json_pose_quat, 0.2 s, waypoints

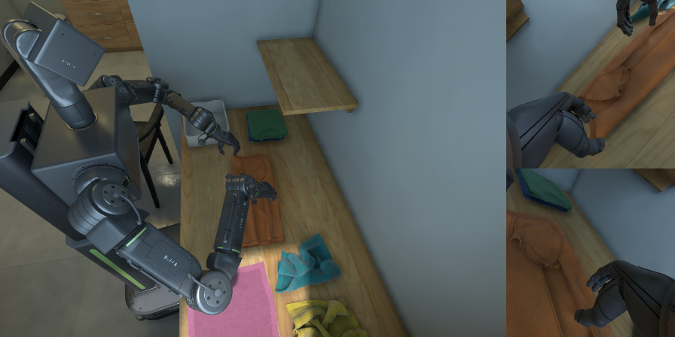R 484 -111 72, 0 0 -100, 96 29 0, 40, tips 13 13 105, 17 65 106, 4 66 105, -11 66 102, -23 68 92. L 428 150 66, -1 0 -100, -95 30 1, 35, tips 13 -18 104, 18 -64 105, 4 -66 105, -10 -67 102, -23 -68 92. Base. Camera 288 -561 864, 21 59 -78, 95 -32 2
{"right": {"position": [0.484, -0.111, 0.072], "rotation": [0.001, -0.595, -0.804, 0.000], "gripper": 0.040, "thumb": [0.013, 0.013, 0.105], "index": [0.017, 0.065, 0.106], "middle": [0.004, 0.066, 0.105], "ring": [-0.011, 0.066, 0.102], "little": [-0.023, 0.068, 0.092]}, "left": {"position": [0.428, 0.150, 0.066], "rotation": [0.002, 0.593, -0.806, -0.002], "gripper": 0.035, "thumb": [0.013, -0.018, 0.104], "index": [0.018, -0.064, 0.105], "middle": [0.004, -0.066, 0.105], "ring": [-0.010, -0.067, 0.102], "little": [-0.023, -0.068, 0.092]}, "base": [0.000, 0.000, 0.000]}

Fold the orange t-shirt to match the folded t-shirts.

{"right": {"position": [0.510, -0.057, 0.071], "rotation": [-0.002, -0.503, -0.864, -0.002], "thumb": [0.012, 0.012, 0.104], "index": [0.017, 0.066, 0.105], "ring": [-0.011, 0.065, 0.103], "little": [-0.023, 0.067, 0.092]}, "left": {"position": [0.433, 0.150, 0.066], "rotation": [0.003, 0.492, -0.870, 0.001], "gripper": 0.040, "thumb": [0.013, -0.012, 0.105], "index": [0.018, -0.067, 0.105], "middle": [0.004, -0.065, 0.105], "ring": [-0.010, -0.066, 0.102]}}
